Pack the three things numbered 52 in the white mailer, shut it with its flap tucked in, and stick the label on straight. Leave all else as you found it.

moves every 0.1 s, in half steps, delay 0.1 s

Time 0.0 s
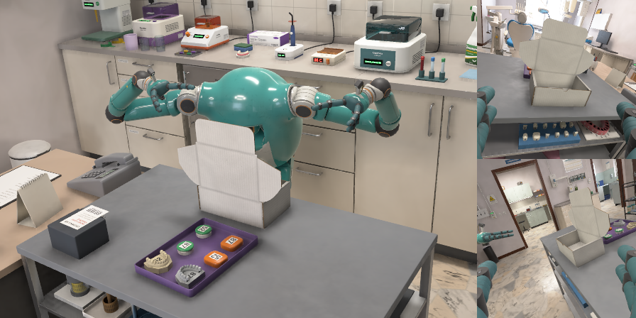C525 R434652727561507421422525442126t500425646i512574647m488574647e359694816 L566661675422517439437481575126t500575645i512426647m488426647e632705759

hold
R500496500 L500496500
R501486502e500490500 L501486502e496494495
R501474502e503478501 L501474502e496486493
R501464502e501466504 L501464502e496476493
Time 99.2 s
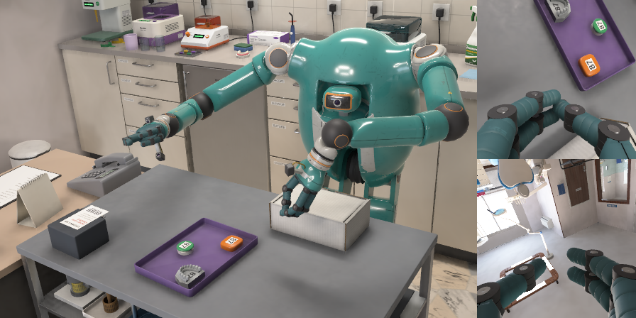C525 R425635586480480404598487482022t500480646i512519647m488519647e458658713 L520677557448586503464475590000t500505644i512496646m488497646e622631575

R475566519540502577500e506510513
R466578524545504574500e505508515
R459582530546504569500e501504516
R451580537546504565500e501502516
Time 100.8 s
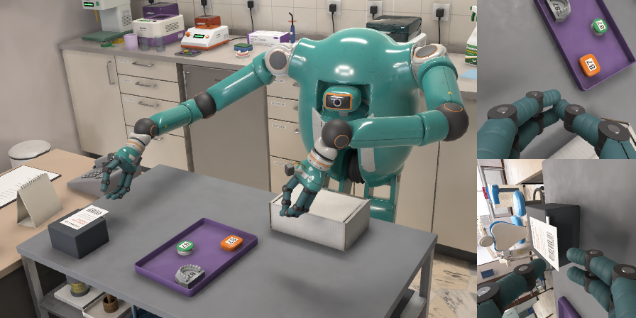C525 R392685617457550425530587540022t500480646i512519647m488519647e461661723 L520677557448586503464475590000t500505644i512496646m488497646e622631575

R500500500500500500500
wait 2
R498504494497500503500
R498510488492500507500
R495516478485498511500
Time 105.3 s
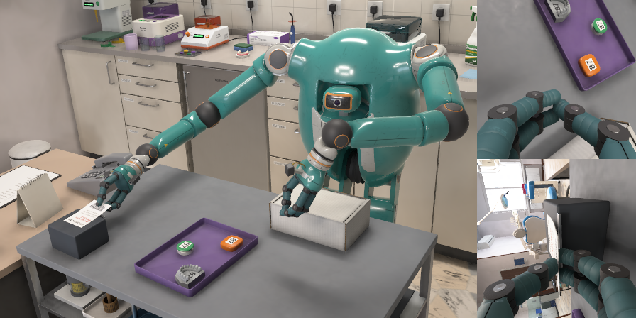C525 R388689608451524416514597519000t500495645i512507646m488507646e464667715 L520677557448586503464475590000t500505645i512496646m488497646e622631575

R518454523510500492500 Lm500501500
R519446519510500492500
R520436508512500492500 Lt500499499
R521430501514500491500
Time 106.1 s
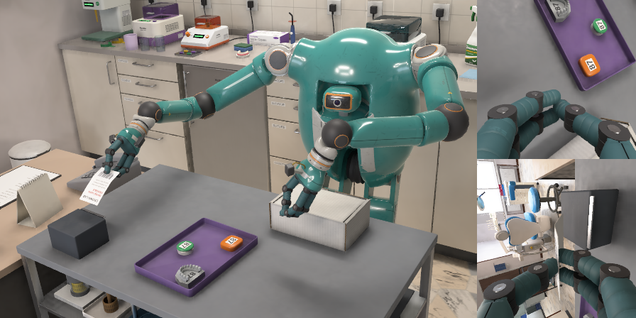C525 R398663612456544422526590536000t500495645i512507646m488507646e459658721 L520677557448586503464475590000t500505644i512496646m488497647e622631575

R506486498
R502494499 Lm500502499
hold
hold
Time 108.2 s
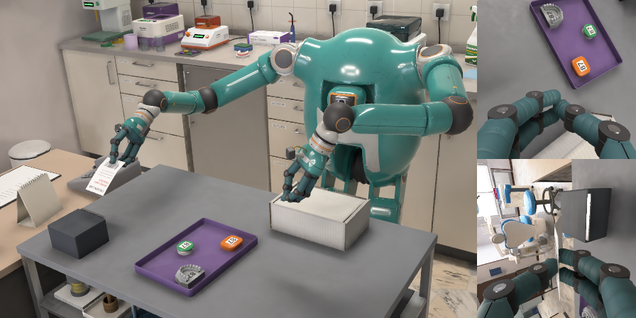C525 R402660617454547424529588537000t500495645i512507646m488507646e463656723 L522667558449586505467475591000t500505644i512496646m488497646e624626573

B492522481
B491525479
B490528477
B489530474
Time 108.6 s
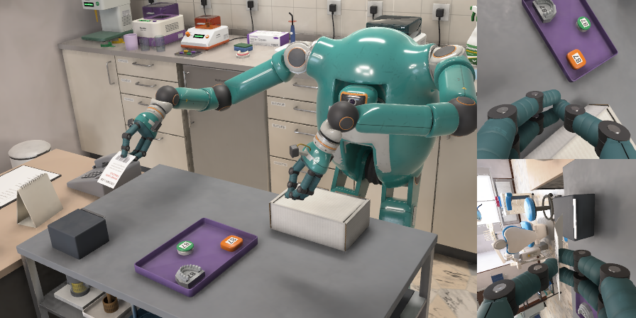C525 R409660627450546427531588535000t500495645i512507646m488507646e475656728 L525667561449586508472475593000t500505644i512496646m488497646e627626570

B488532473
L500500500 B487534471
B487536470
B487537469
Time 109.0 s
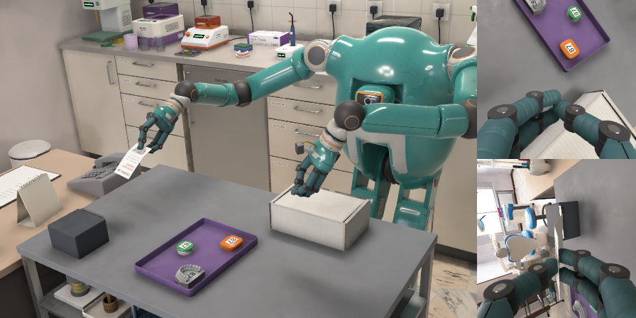C525 R419660640444546432534588532000t500495645i512507646m488507646e494656735 L529667565450586512480475595000t500505644i512496646m488497646e632626565

B487538468
B486539467
B486539467
B486539467
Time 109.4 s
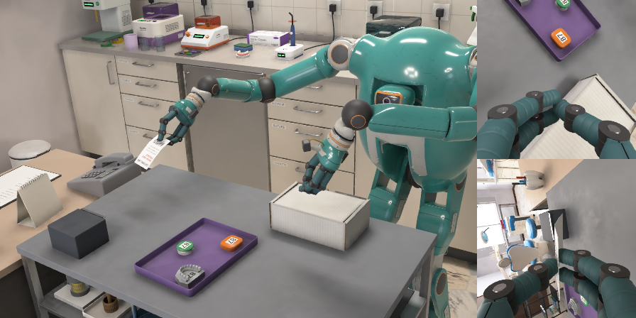C525 R433660654437546437537588529000t500495645i512507646m488507646e516656742 L535667568451586517490475596000t500505644i512496646m488497646e637626558

B486539467
B486539468
B487538469
B487536469
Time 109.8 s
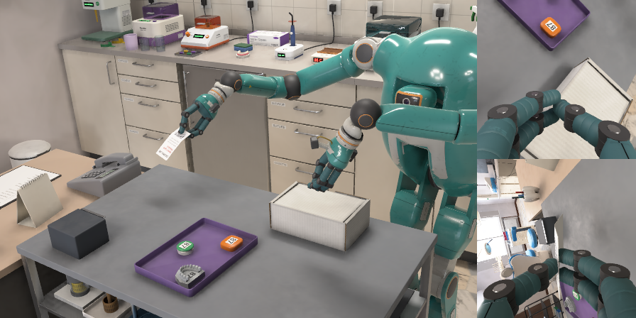C525 R448660667431546444539588525000t500495645i512507646m488507646e540656746 L541667571453586522499475597000t500505644i512496646m488497646e641626551

B487535470
B488533472
B489531474
B489529476
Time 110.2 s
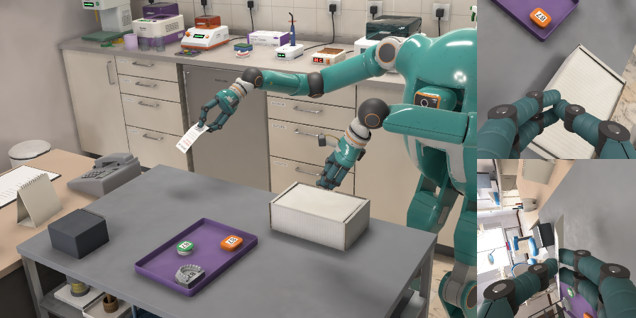C525 R463659677427546450541588521000t500495645i512507646m488507646e561656747 L546667573455586526508475597000t500505644i512496646m488497646e645626544

B490527477
Rm500488494 B491524479
B492521482
B493518485
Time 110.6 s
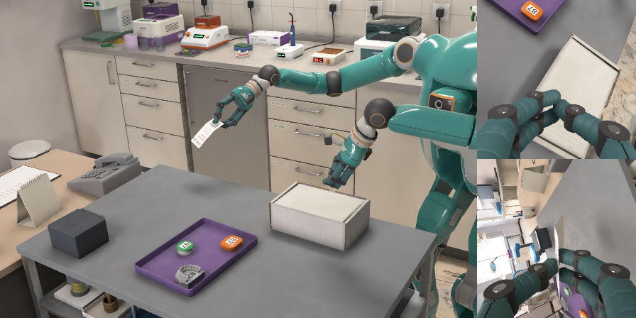C525 R474659684423546455543588519000t500495645i512507646m488507646e578656747 L551667575457586529515475596000t500505644i512496646m488497646e647626539

B494515487
B496512490
B497509493
B498505496
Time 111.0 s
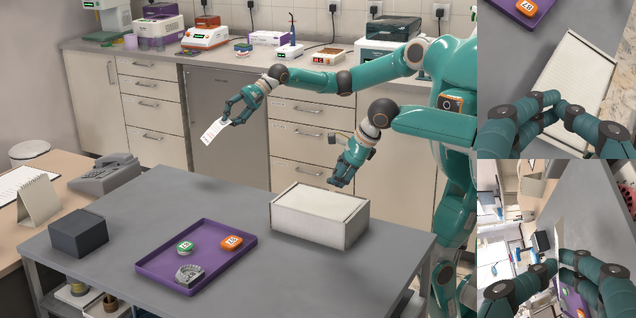C525 R481659687422546458543588517000t500495645i512507646m488507646e587656747 L553667575458586530518475595000t500505644i512496646m488497646e648626535

hold
hold
hold
hold
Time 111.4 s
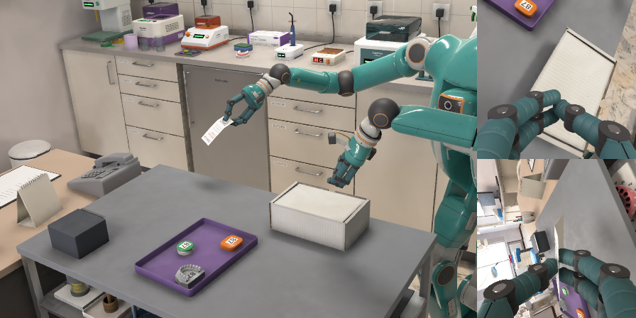C525 R481660687422546459544588517000t500495645i512507646m488507646e589656746 L553667575458586530518475595000t500505644i512496646m488497646e648626535

hold
hold
hold
R509500489500498500500 L502510499
R519500475500496500500 L506522498500498500500
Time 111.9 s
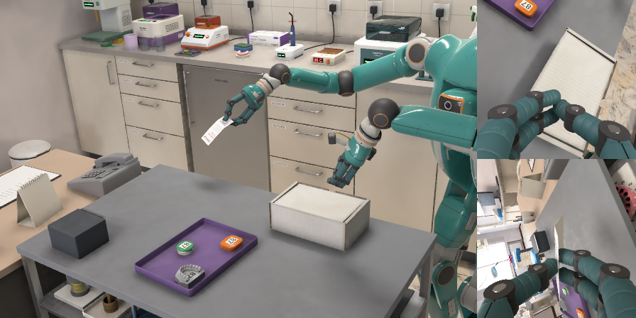C525 R481660687422546459544588517000t500495645i512507646m488507646e589656746 L553667575458586530518475595000t500505644i512496646m488497646e648626535

R534502455500492500500 L509538495
R547500438500488500500 L511546494500496500500
R555500429499486498500 L509542495
R556500427501484497500 L506526498501498502500
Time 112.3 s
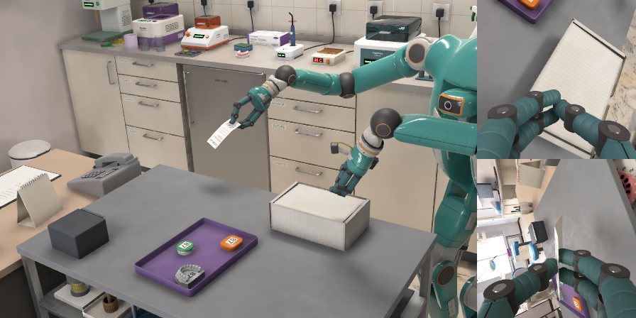C525 R488660678424546454542588519000t500495645i512507646m488507646e590658746 L555674574458586530517475595000t500505644i512496646m488497646e651630534

R557500424502484499500 L504514499
R557500424500486500500
R557500423500486500500
R557500423499484498500
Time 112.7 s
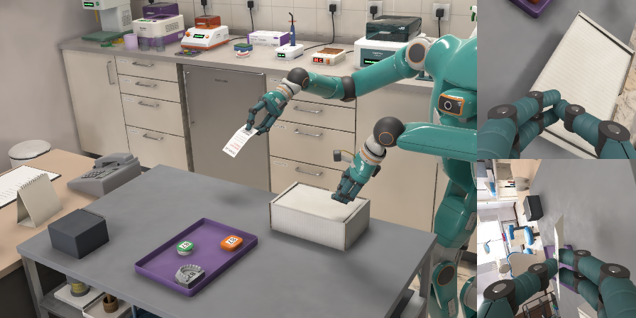C525 R501660661430547447541588525000t500495645i512507646m488507646e590661743 L556678574457585530516475595000t500505644i512496646m488497646e652632533

R557500424499484498500
R559500424499484498500
R557500424500484500500
R557500424502484499500
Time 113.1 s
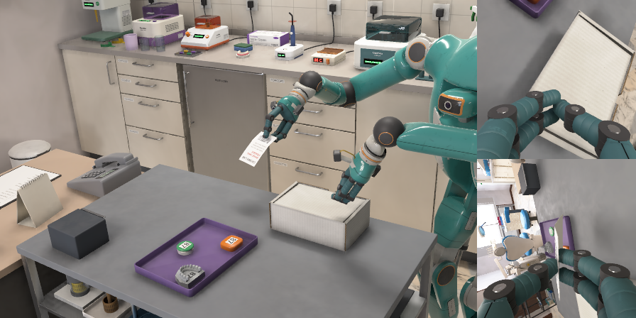C525 R514660644437548439539588529000t500495645i512507646m488507646e588664737 L556678574457585530516475595000t500505644i512496646m488497646e652632533

R557500424502486499500
R557500424500486500500
R557500424499484498500
R557500424499484498500
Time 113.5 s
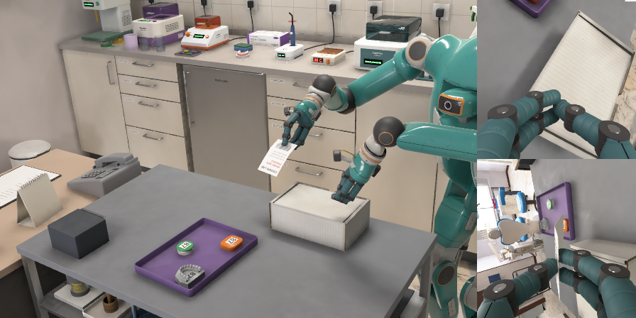C525 R526660627444549433535587534000t500495645i512507646m488507646e585667728 L556678574457585530516475595000t500505644i512496646m488497646e652632533

R557500424500486500500
R555500425500486500500
R554500428501486497500
R550500433501486497500
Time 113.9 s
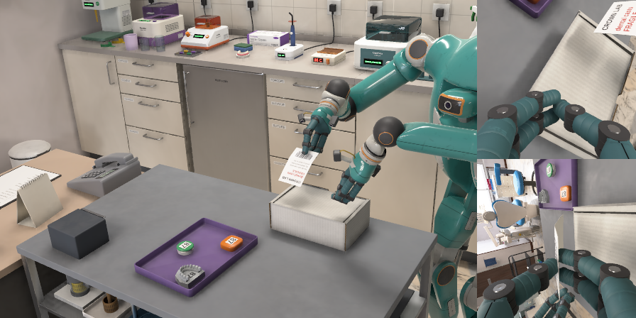C525 R539660610452549427531587538000t500495645i512507646m488507646e582670716 L556678574457585530516475595000t500505644i512496646m488497646e652632533

R538500450500490500500
R525500469500494500500
R512500486500496500500
hold
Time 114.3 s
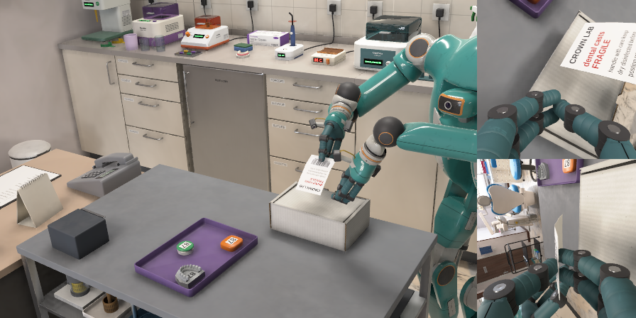C525 R548660599458550424529587541000t500495645i512507646m488507646e581671707 L556678574457585530516475595000t500505644i512496646m488497646e652632533

hold
hold
R500510500
R500524500
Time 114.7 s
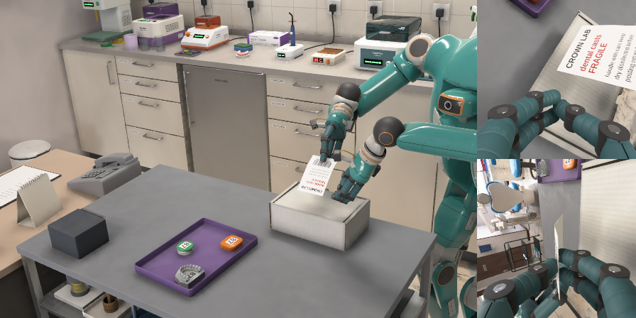C525 R548660598459550424529587541000t500495645i512507646m488507646e581670706 L556678574457585530516475595000t500505644i512496646m488497646e652632533

R501538502500498500500
R499546504
R499546504501498497500
R504542505503498497500 L498500501
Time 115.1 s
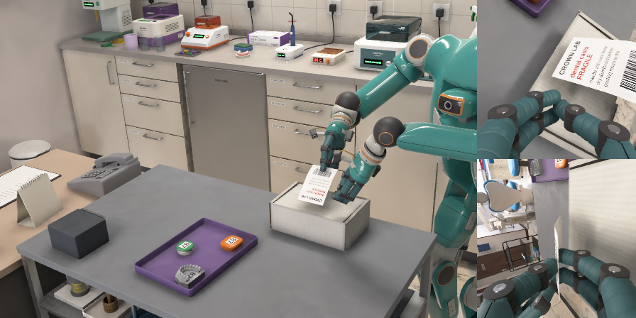C525 R548669599460550423528586541000t500495645i512507646m488507646e584674709 L556678574457585530516475595000t500505644i512496646m488497646e652632533

R507536508505500496500 L488502508
R506534511508500493500 L472506518
R506530511514500491500 L456510527500498500500
R505526509516500491500 L445512533
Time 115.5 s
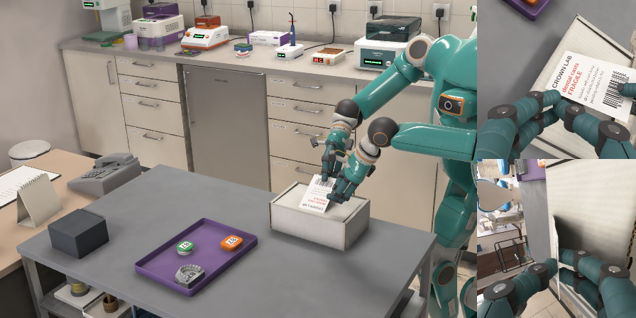C525 R549677601462556426532583546000t500495645i512507646m488507646e586676711 L552679577457585530516475595000t500505644i512496646m488497646e649632535

R504520507512500492500t500513494i500488495m500489495 L448516534
R503514503508500493500 L456518533498498501500
R503506501505500496500 L468520530
L476520523
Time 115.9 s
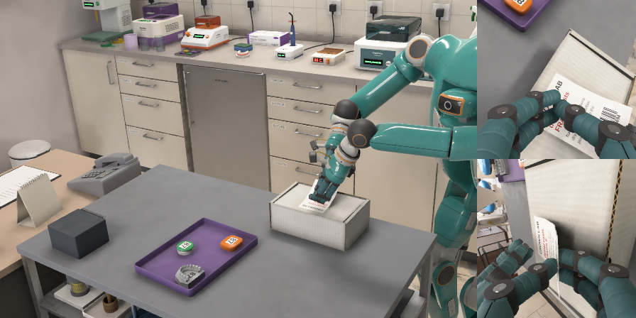C525 R550681602466563431536577552000t500495645i512507646m488507646e585674710 L541683584457586529515475596000t500505644i512496646m488497646e639633546

R500500500 L487522513500500500500
L496520506
L498516501
L500512500
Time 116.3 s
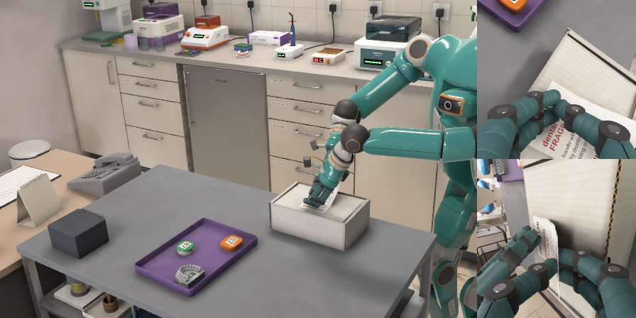C525 R550681602466564431537577553000t500495645i512507646m488507646e585674710 L539687586457586529515475596000t500505644i512496646m488497646e636635551

L501510502
hold
hold
hold
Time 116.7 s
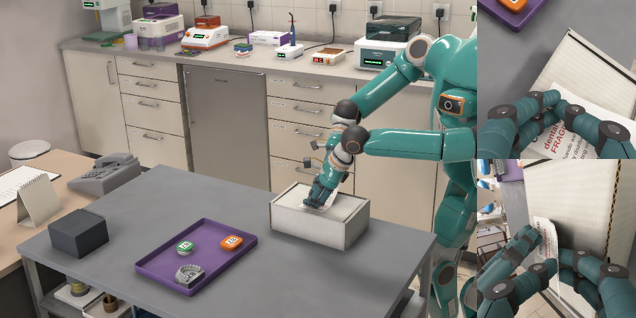C525 R550681602466564431536577553000t500495645i512507646m488507646e585674710 L539687586456585529515475596000t500505645i512496646m488498645e636635551

Rt500510495i500492496m500492496 L503514501
Rt500503499i500497499m500497499 L503520501
Rt500499500i500501500m500501500 L503520501m500499501
Rt500498500i500502500m500502500
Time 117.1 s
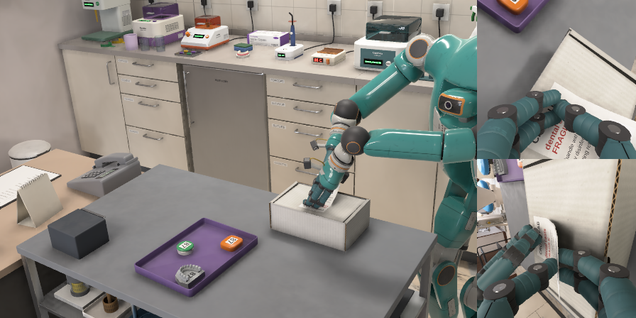C525 R550681602466564431536577553000t500494646i512507646m488508646e585674710 L539688586456585529515475596000t500505645i512496646m488500644e637635551

R501500502t500497500i500504500m500503500 Lt500498499
R501498504t500496500i500505500m500504500
R501498504t500492500i500508500m500507500 Lm500497502
R502498506t500493500i500508500m500507500 Lt500498499
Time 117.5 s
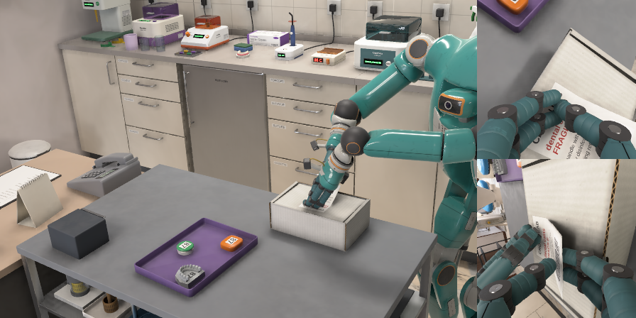C525 R551682602466564431537577553004t500490646i512511647m488512647e585674710 L539688586456585529515475596000t500506645i512496646m488500643e637635551

R502498508i500507500m500506500 Lt500498499
R502496508i500505500m500503500 Lt500498499
R502498506m500500499 Lt500498499m500495503
R504498507m500498500 Lt500498499m500494503
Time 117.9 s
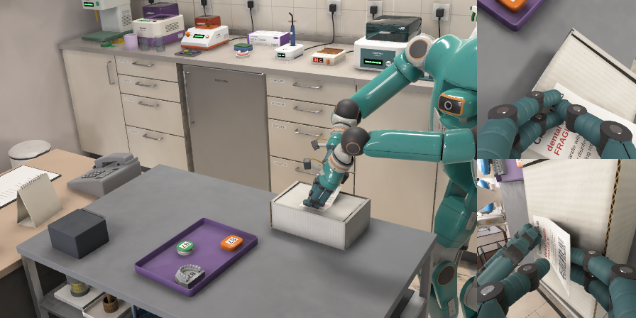C525 R551681603466564431536577553017t500484646i512518647m488519647e585674711 L539688587457585529515475596000t500507645i512497646m488502643e636636551

R505498509 Lt500498499
R505498509i500501499m500497500 Lt500498499
R505498509i500498500 Lt500499499m500493504
R506498511i500496500m500498499
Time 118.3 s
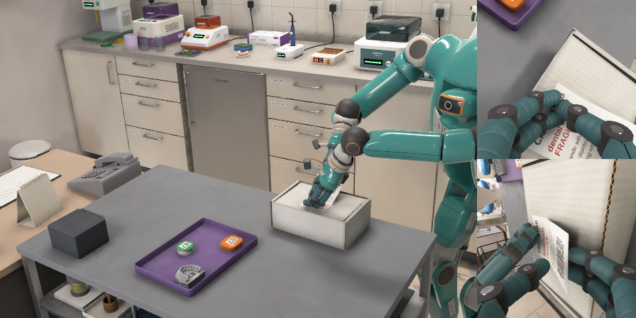C525 R552682605465564431536577553016t500484646i512519646m488517647e586675712 L539688587457585529515475596000t500507645i512497646m488502642e636636551

R506498513 Lm500492504
R506500513m500499500
R509502514
R509500514
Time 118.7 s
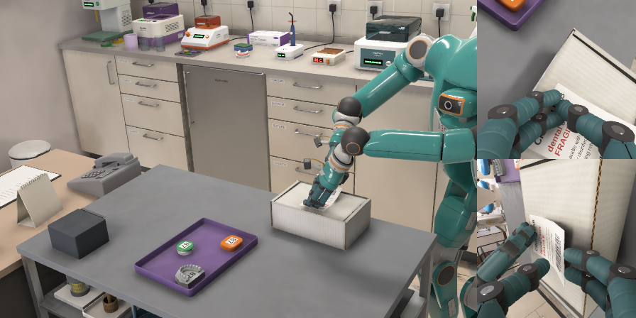C525 R554681607466564431536577553014t500484646i512516647m488515647e586675714 L539688587457585529515475596000t500508644i512497646m488502642e636636551

R505500509 Lt500499500
Lm500492504
hold
Lt500499499m500491504
hold
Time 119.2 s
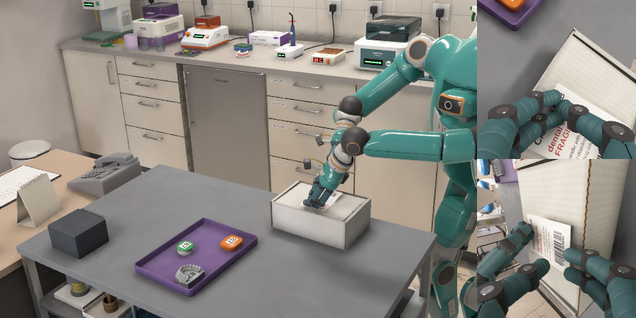C525 R555681609466564431536577553014t500484646i512515646m488515647e587675716 L539688587457585529515475596000t500508644i512497646m488502642e636636551

Lt500500499
hold
R497502497 Lm500491504
L501512496
hold
Lm500490505
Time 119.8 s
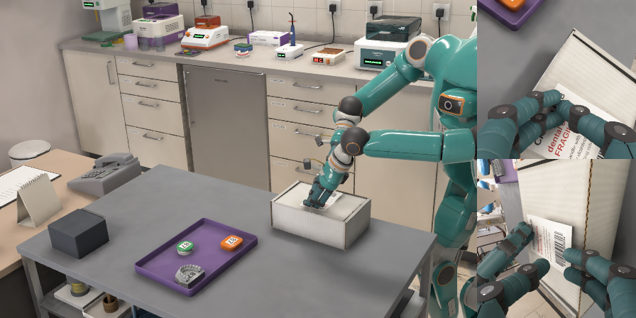C525 R555681609466564431536577553014t500484646i512515646m488515647e587675716 L539688587457585529515475596000t500509644i512497646m488502641e636636551

hold
R505496509t500491500i500508500m500508500 L501504496
R516488522t500484500i500515500m500515500 L501492496t500501500
R513478540m500514500 L503478501
R501466554 L506466513498502501500t500501500
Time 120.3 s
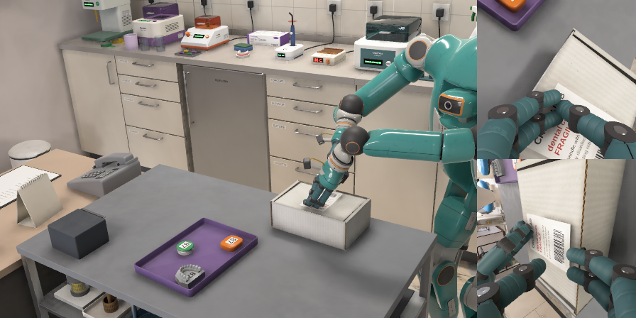C525 R556680611466564431536577553027t500477646i512522647m488521647e587675718 L539688587457586529515475596000t500509643i512497646m488499644e636635551

R486462566 L516468530492504507500t500489495i500507496m500506497
R468462569 L530486547483502512500t500479489i500515492m500516492
R448466567 L531512544483500512500t500505502i500499501m500499501
R433474564 L519536525t500508504i500497502
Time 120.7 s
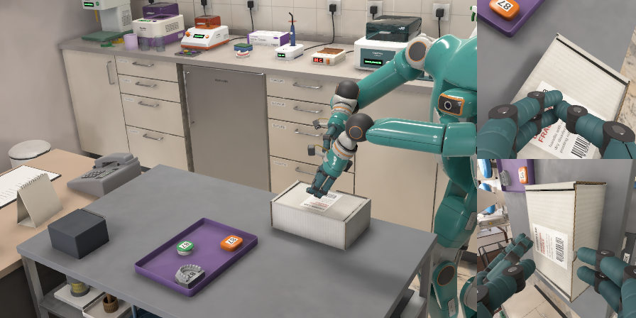C525 R554672624465564431536577553044t500468646i512530647m488530647e587669730 L542682593453585524517483597000t500504641i512498645m488497644e638632548

R423482559 L508542510496500501500
R418484558 Lm500498501
R425486554 L503496503t500500501m500499501
R439490545 L506474504498500501500t500499500
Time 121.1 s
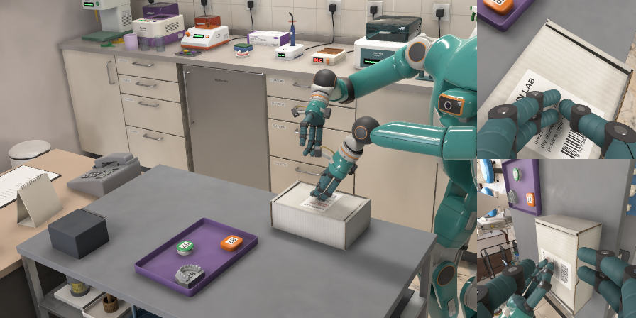C525 R538666638466563431536577553045t500468646i512530647m488530647e587660740 L545687596450585519518488598000t500511645i512496646m488495646e639634547

R459492528 L513464519495500504500t500497500m500500501
R481496513 L528480539492500507500t500497500m500501500
L531512543493500504500t500497500m500499500
L519534525t500494497i500506498m500506498
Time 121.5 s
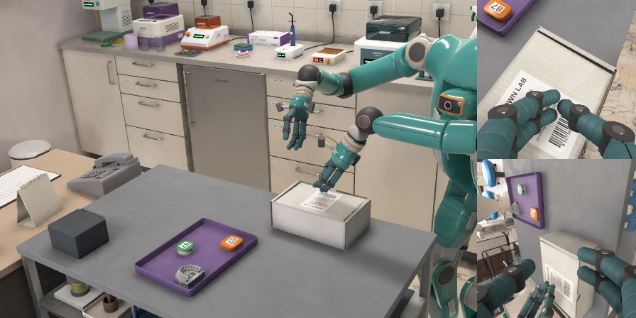C525 R528665645466563431536577552045t500468646i512530647m488530647e587657743 L549683602447584516518493598000t500509645i512496646m488494647e639632547

L506538511t500484491i500514493m500514493
R499502498502500499500 L501522502500500500500t500476485i500520489m500521489
L498498501t500483490i500515492m500514493
L499484503t500490494i500509495m500508496
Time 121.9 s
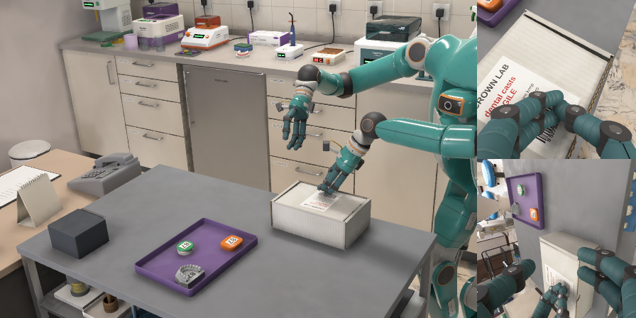C525 R528665645465564431536577553045t500468646i512530647m488530647e586657743 L550688604447583515518494598000t500504643i512500645m488499644e639634547

L488478508t500497498i500503498m500502499
L474486517t500503501i500498501m500497501
L473504519t500503501i500498501m500497501
L483520514
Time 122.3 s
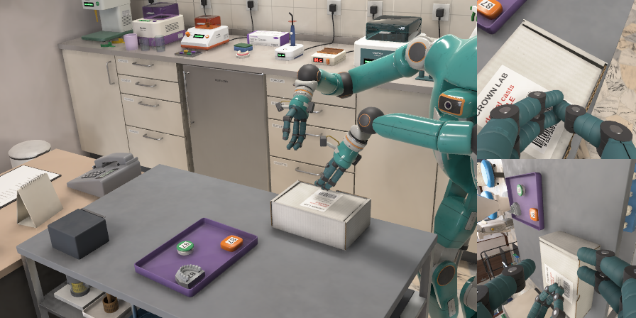C525 R528665645465564431536577553045t500468646i512530647m488530647e586657743 L548685606447584515518494598000t500505643i512499645m488498645e637633550

L493524504
R502500499
L499498498m500499501
L496484495
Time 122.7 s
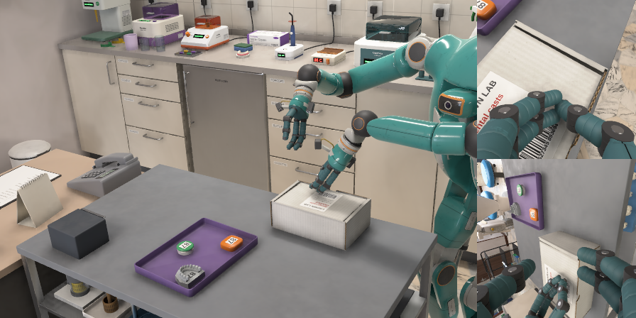C525 R528665645465564431536577553045t500468646i512530647m488530647e586657743 L545688608447584515518494598000t500507644i512498646m488497645e635634553

L487478479
L472486461
L472504459m500501500
L484520476i500501500
